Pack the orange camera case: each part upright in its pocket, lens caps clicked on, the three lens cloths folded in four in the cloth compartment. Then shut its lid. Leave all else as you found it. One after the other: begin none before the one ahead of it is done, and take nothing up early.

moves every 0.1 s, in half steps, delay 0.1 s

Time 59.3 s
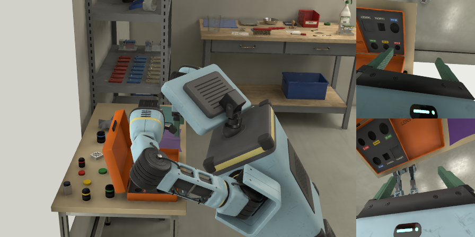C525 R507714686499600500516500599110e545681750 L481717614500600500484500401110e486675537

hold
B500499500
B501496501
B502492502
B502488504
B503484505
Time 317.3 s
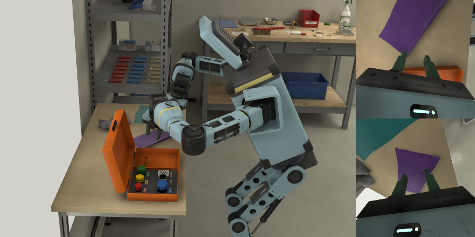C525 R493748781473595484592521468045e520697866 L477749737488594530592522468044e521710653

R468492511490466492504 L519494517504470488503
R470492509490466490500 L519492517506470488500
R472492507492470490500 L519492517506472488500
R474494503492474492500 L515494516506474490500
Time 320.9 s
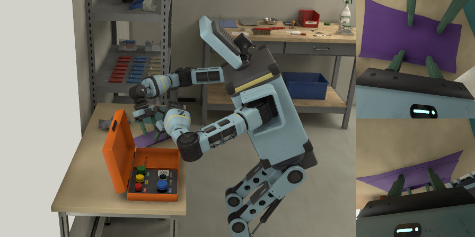C525 R472762774534588467572498569061e512711842 L485764761469588535572498569056e518724666

hold
hold
R500500500
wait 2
R500502500 L500502500
hold
R500504500 L500504500
L500506500
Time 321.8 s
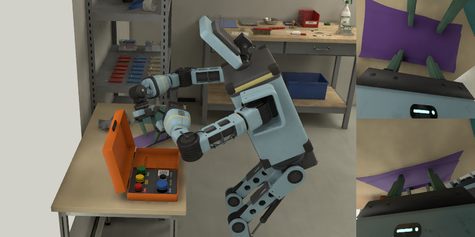C525 R472762774534588467572498569061e512711842 L485764761469588535572498569059e519725666

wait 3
R500504500500500500494 L500504500500500500496
hold
L500504500500500500496
hold
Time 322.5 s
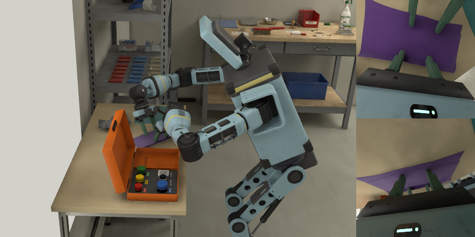C525 R472762774533588467572499569055e512712842 L485764761468588535572498569056e519725666

hold
hold
R502502502502500498495 L502504502500500498495
hold
hold
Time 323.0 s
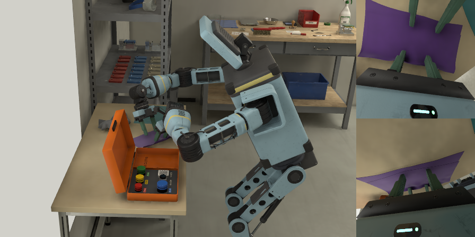C525 R472762774533588467572499569050e512712842 L485764761468588535572498569050e519725666

R500504502500500500500
R500504502500500500495 L502504502500500500495
hold
hold
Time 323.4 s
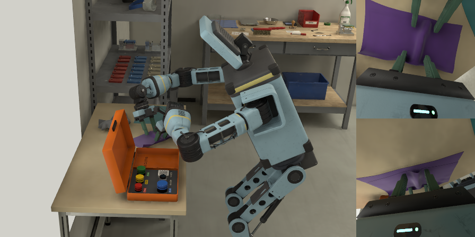C525 R472762774533588467572499569045e512712842 L485764761468588535572499569045e519725666

hold
R502502502
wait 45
R500502500500500500495 L500504500500500498495
hold
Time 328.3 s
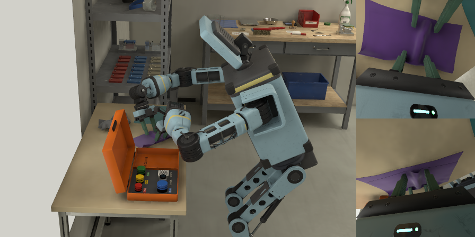C525 R472762774533588467572499569043e512712843 L485764761468588535572499569045e519725666

R500502502 L502504502
hold
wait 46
R500502500502500500495 L500504500500500500495
hold
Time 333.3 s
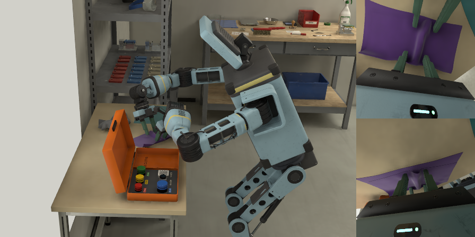C525 R472762774533588467572499569040e512712843 L485764761468588535572499569040e519725666

L502504502500500498497
hold
hold
hold
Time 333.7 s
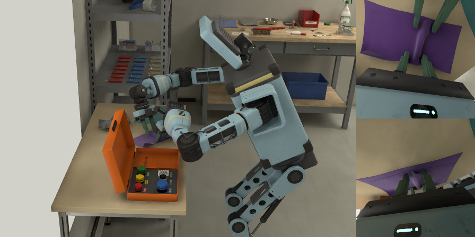C525 R472762774533589467572499569035e512712843 L485764761468588535572499569033e519725666

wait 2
L500504500500500500503
hold
L500504500500500498497
hold
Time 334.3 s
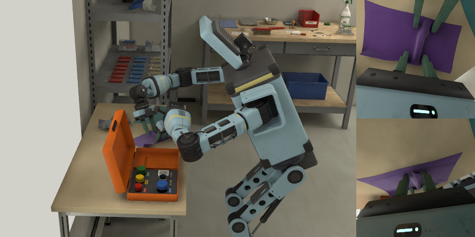C525 R472762774533589467572499569035e512712843 L485764761468588535572499569034e519725666

hold
L500504500500500500500
hold
hold
L500504500500500500503
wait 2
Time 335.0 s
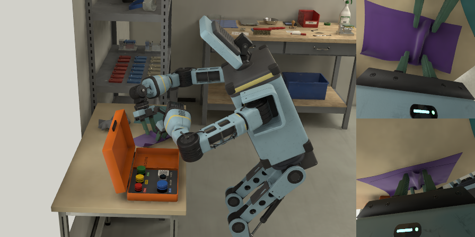C525 R472762774533589467572499569035e512712843 L485764761468588535572499569033e519725666

L500504500500500498497
hold
hold
hold
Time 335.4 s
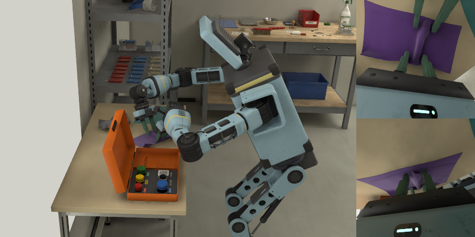C525 R472762774533589467572499569035e512712843 L485764761468588535572498569033e519725666

hold
hold
L500504500500500500503
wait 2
L500504500500500498497
hold
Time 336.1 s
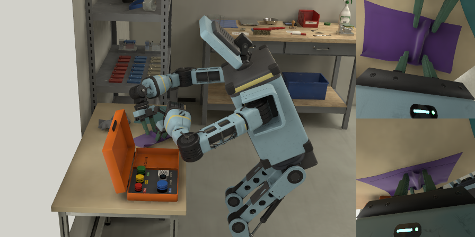C525 R472762774533589467572499569035e512712843 L485764761468588535572499569035e519725666

hold
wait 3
L500504500500500500503
hold
hold
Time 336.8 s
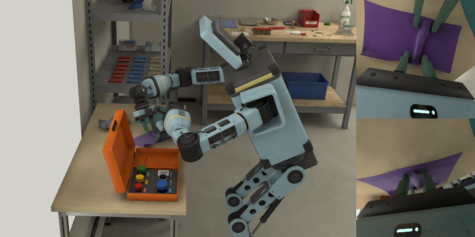C525 R472762774533589467572499569035e512712843 L485764761468588535572498569036e519725666

L500504500500500498497
hold
hold
hold
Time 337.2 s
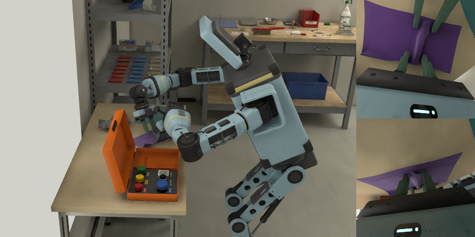C525 R472762774533589467572499569035e512712843 L485764761469588535572498569033e519725666

hold
hold
L502504500498500500503
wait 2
L500504500500500498497
hold
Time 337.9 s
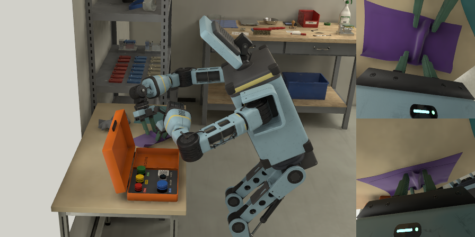C525 R472762774533589467572499569035e512712843 L485764761468588535572499569035e519725667

hold
hold
R500502502500500498495 L500504500500500500497
hold
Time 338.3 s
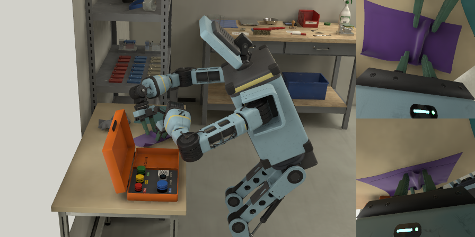C525 R472762774533589467572499569035e512712843 L485764761469588535572499569033e519725667

hold
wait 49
R500502498500500500513 L500504500500500500514
R498502498500500500527 L498504498500500500528
hold
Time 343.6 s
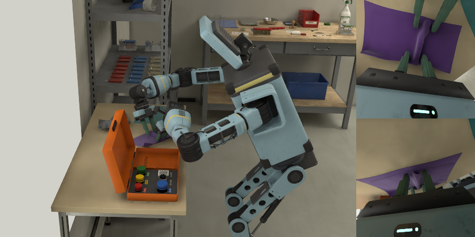C525 R472762774534588467572498569041e512712842 L485764761468588535572499569038e519725666

R496504496 L498504498
L498504498
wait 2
R500500498 L498500498
R498496498500500500497 L498498498500498498497
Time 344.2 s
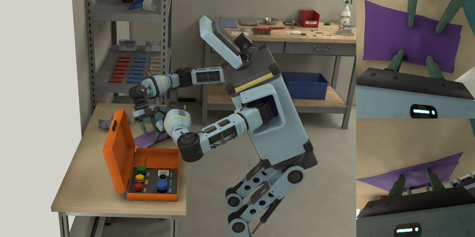C525 R472762774534588467572498569057e512712842 L485764761468588535572499569058e519725666

R494492498 L498492496
R490488498500500500493 L498488494500500500493
R484490501500500500493 L496490488
R480498501500500502493 L495496484500500500493
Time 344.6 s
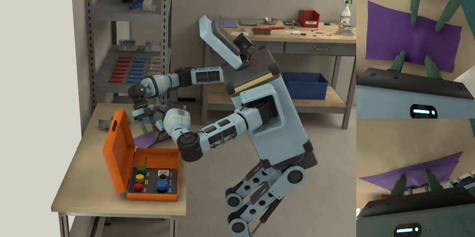C525 R471761774534588467572498569050e512711841 L484763760469588535572498569050e519724666

R482504501500500502495 L496502486
R488508500 L498508492
R496510502 L500510498500500500497
R500512502 L500510500
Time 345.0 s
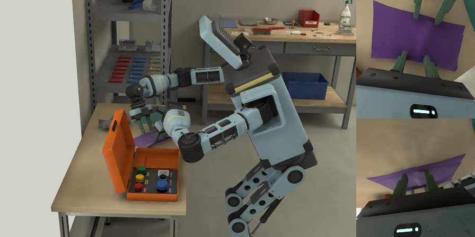C525 R467761774533588467572499569042e511710838 L483763757468588535572498569043e520724663

R500508500 L500508500
R500504500 L500506500
R500504500
hold
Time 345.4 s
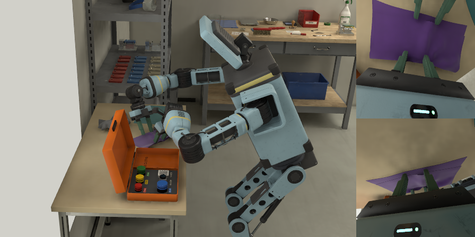C525 R467763774533588467572499569042e511711838 L483764757468588535572499569040e520725663

hold
R500504502500500498496 L502506500498500500497
R502504502500500498493 L504506502498500500504
R504504504 L504504504500500498506
R506504506502500500494 L504504506500500498504
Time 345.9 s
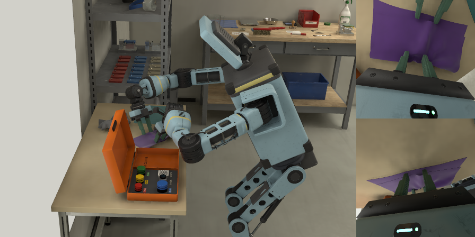C525 R467763774533588466572499569035e511711838 L484764757467588534572500569033e520725663

R506504506 L504504506
R506504506502500500495 L506504506500500500496
R506504506 L506504504
R506502506500500498495 L506504504500502498496
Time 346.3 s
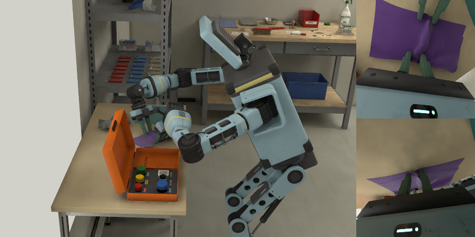C525 R468763775533588467572499569025e512711840 L484764758468588534572499570024e520725664

L506504504
R504504504 L504504504500500500497
hold
hold
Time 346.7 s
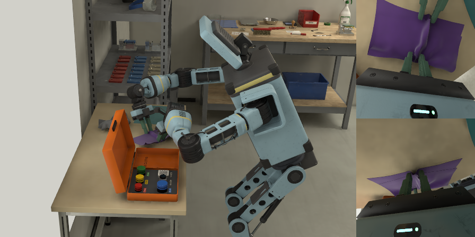C525 R469763776533588466572499569020e512712841 L485764759468588535572499569017e520725664

hold
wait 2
R504504504502500500495 L502504504500500498497
R504504506 L504504506500500498494
R504504506500500500496 L506504506
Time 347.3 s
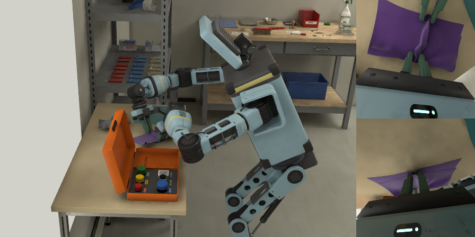C525 R469763776533588467572499569015e512712841 L485764759468588535572499569012e520725665

R504502506500500500494 L506504504500500500496e496494502
R506502506502500498496 L506504504e496494502
R506504506502500498497 L506504504500500498497e498500504
R504504504500500500497 L506504506
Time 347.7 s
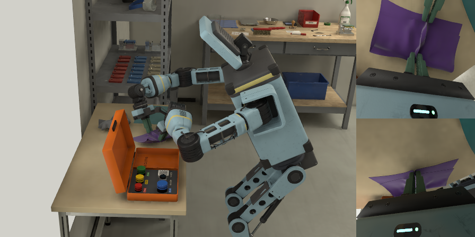C525 R470763777533588467572499569002e512712843 L486764760467588535572499569003e519724665

R502504506 L506506504
L506506504
L504506502498500498497
L504506502
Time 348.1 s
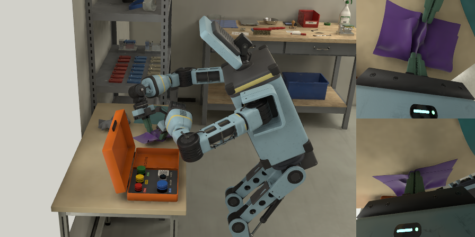C525 R471763777533588466572500569002e513712844 L486764760468588535572499569002e519724665

L504506502500500498500
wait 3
R500500504 L504504500
R500498504 L504502500
R500492504 L504496502
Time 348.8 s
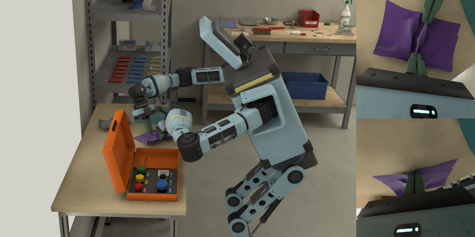C525 R471763777533588466572499569002e513712844 L486764760467588535572499569002e519724666

R500484502 L502488500498500500500
R498476500500500502500 L502480500
R498472500 L502474500
R500466500 L500468500
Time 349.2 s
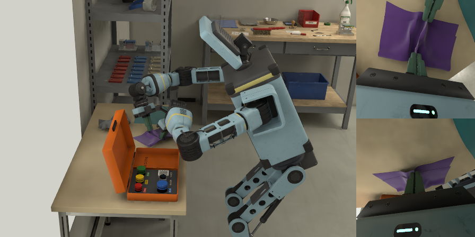C525 R471760777533588467572499569002e513711845 L487761761468588534572500569002e518723666

R500462500 L500462500
R500460500 L500460500
R500460500 L500460500
R500466500e498478500 L500466500
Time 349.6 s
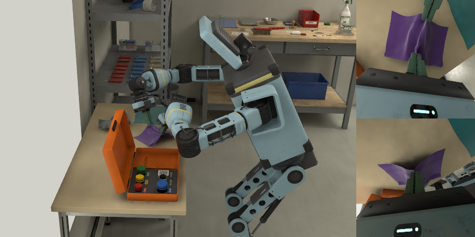C525 R471752777532588467572500569002e512707845 L487754761467588534572500569002e517719666

R498472500e500476502 L500470500
R498480500e500486500 L500480500
R498488500 L500488500
R500494500
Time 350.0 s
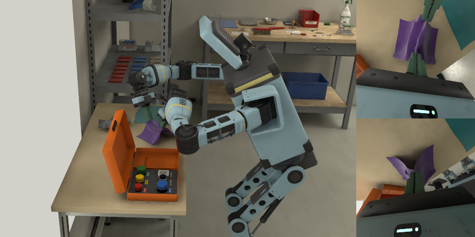C525 R471746777533588467572500569002e512703845 L487748761468588534572500569002e516716667

hold
L500500500
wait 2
R500498500 L500496500
R500492502500502500500 L500492500500502500500
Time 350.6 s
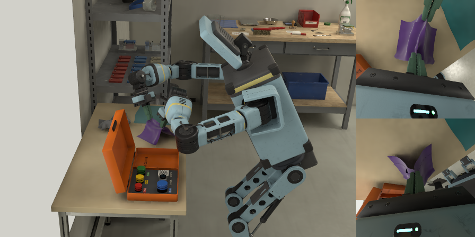C525 R471745777533588467572500569002e512702845 L487747761468588534572500569002e515716667

R500482502498504500500 L498484498500504500500
R502476502500506500500 L498476498500506500500
R502466502500508500500 L498466498500508500500
R502458502500508500500 L498460496500508500500
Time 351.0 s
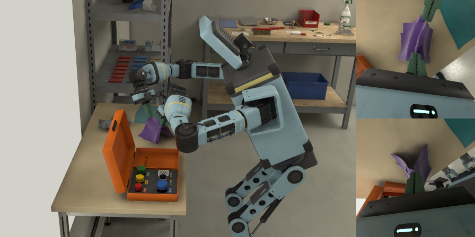C525 R471741778532588465574500567002e512701846 L487743760468588535574500567002e515714667

R502452502500510500500 L498452496500510500500
R504452500500512500500 L498450494498512500500
R504452492500516502500 L495450484498516500500
R505456482498518502500 L493456472498520500500
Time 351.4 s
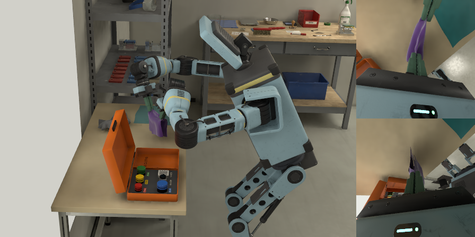C525 R472733778529588463578500562002e513697849 L486735760470588537578500563002e514709666

R507464466498522502500 L493464456498522502500
R507474456498524502500 L492476446498524502500
R506484448498524504500 L490484438498524504500
R506490446498524506500 L490492436498524504500
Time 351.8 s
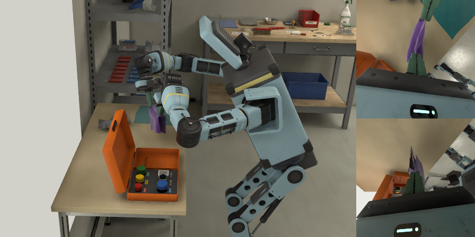C525 R473724772521588458588502548002e513693849 L484726751475588540588503548002e517705660

R506494442498524506500 L490494434498526504500e532496447
R508496440498524506500 L490496432498526504500
R506498438498524506500e495486480 L488496430498524506500
R504500438498524506500e495484476 L488498430498522506500
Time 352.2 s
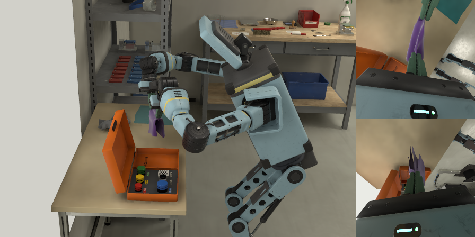C525 R475722761511588454594506534002e512692846 L482724739479588543594506533002e524705649

R500500438498522508500 L486498432498520506500
R498498436498518510500 L486498432498518506500
R494502436498516510500 L484502432496516508500
R492502436498514510500 L482500433498514510500
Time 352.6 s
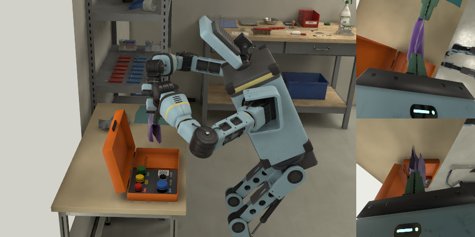C525 R476722745498588452598511517002e511688840 L479724722482587545598511516002e531706640

R488504436500512512500 L480504433498512510500
R486506434500510512500 L480504433498510510500
R484504434500510512500 L480502433498508512500
R484504436500508512500 L480502433498508512500
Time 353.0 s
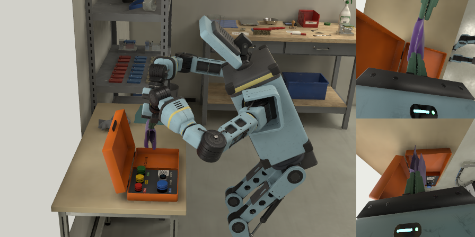C525 R474722731487587452598519507002e510687828 L475724708480587546598519507002e539706634

R484504440500508512500 L480502437498508512500
R484504444500506512500 L482504443500506510500
R487504454500506510500 L484504452500504508500
R489504466500504508500 L487502464498504506500
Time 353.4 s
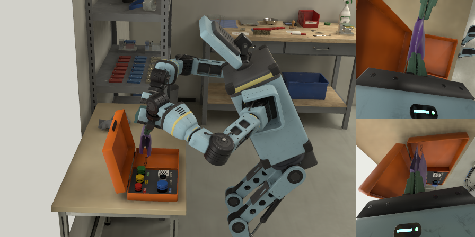C525 R471723718478585452596527502002e510685816 L471725694475585547596527501002e545707629

R491502478500504506500 L491502476498502504500
R494502488 L496500486
R498502494 L498500492500500502500
hold
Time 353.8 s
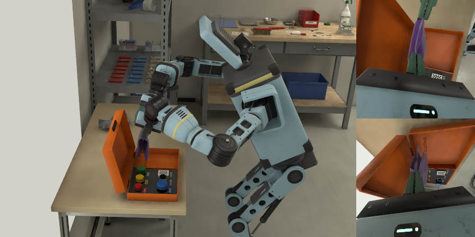C525 R470723712473584453595530499002e511685810 L469725689473584547595530500002e547707628

hold
hold
hold
hold
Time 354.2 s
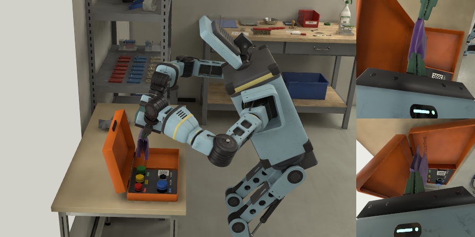C525 R470723712473584453595530499002e511685809 L469725688473584547595531500002e548707627

hold
R500504502 L500504500
R500508502500500502500 L500508498
R498516500 L498516498
R498522500 L498524498500500502500
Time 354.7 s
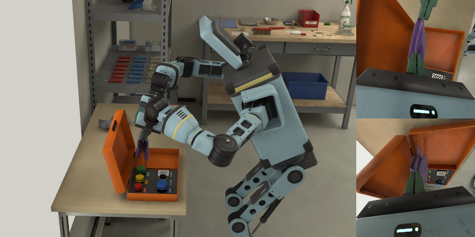C525 R470724712473584453595531499002e511686810 L469726689473584547595531500002e548707627

R502530500500500502500 L502530498
R508534500500500504500 L508534498500500502500
R516534499 L516534497498500502500
R524532499e498502506 L522534497498500502500
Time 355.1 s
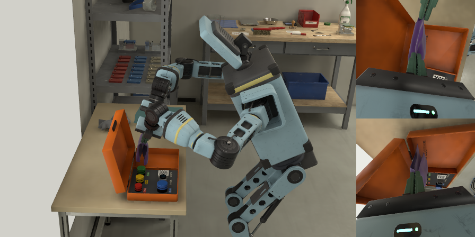C525 R470730712471583453595533499002e511689810 L470732688472583547595532500002e550709626

R528534501502500502500 L528534497500500502500
R530532499 L530534497500500502500
R530532499500500502500 L532534497500500502500
R532534501500500502500 L532534499500500502500
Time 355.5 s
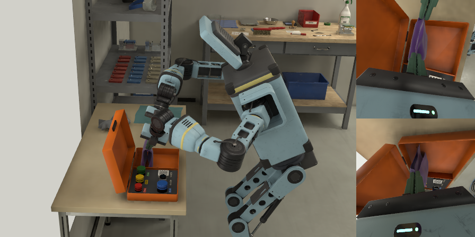C525 R474737711470583453594534500002e510690812 L474738688471583547594534499002e556710623

R532534501500500502500 L530532499500500502500
R532532501 L530532497
R532532501500500502500 L532534497500500502500
R532532499 L532534497
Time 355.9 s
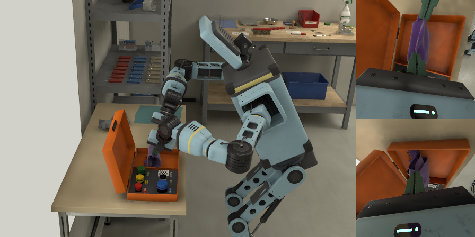C525 R481744711469583453594535499002e510692813 L481745688469583547594535499002e563709620

R532532499 L530532497498500502500
R530532501502500502500 L530532497498500502500
R528530501 L528530499500500502500
R526526501 L526526497500500502500
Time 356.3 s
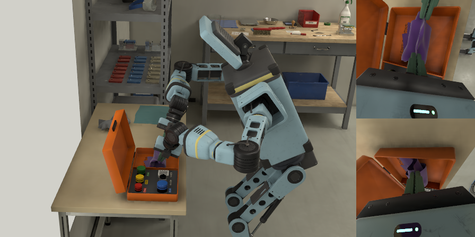C525 R488751711467582453593536499002e510695813 L487752688468582547593537499002e570707618

R522520499 L522520497
R518516499500500500500 L518516497
R516514501 L516514497
R514510502 L512512498
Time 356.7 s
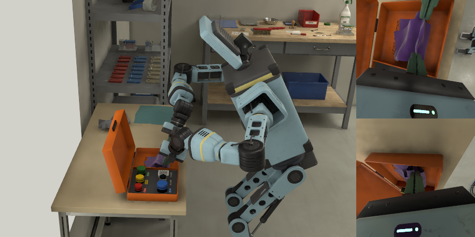C525 R493756711467582453593537499002e510697813 L493758688467582547593537499002e574706617

R508506502 L508508498
R504504500 L506506498
hold
R500500502
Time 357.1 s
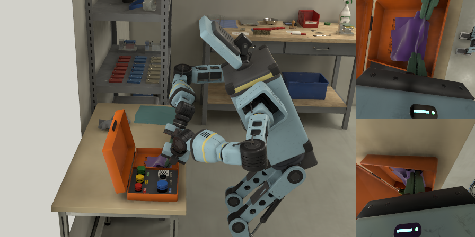C525 R495758711467582453593537499002e510698813 L495760688467582547593537499002e575705617

hold
hold
R504500500 L504502498500500498500
R508502500500500496500 L508502498500500496500
R510504502 L510504498498500496500
